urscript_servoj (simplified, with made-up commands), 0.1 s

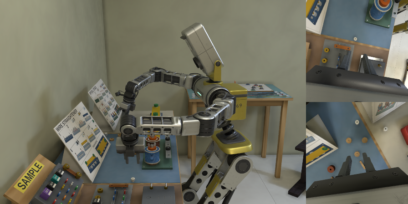R joints 99 39 -100 97 -100 84 87, 516 -192 129, 25 -14 -96, -47 -88 0, 34. L joints 90 57 -86 60 -67 97 -94, 501 380 147, -7 -41 -91, -99 17 0, 35. Torso joints 363. Base. Camera 555 1540 733, -12 -95 -28, -99 13 -2
right: servoj([1.7289, 0.6809, -1.7381, 1.6945, -1.7493, 1.4705, 1.5103])
right: rq_move(176)
left: servoj([1.5755, 0.9988, -1.4944, 1.0548, -1.1751, 1.6845, -1.6448])
left: rq_move(174)
set_torso([0.363])
set_base([0.000, 0.000, 0.0000])

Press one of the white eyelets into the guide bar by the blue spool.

right: servoj([1.7003, 0.6620, -1.7811, 1.5340, -1.8016, 1.3952, 1.4523])
left: servoj([1.5759, 0.9977, -1.4945, 1.0530, -1.1750, 1.6856, -1.6450])
set_base([0.000, 0.000, 0.0003])
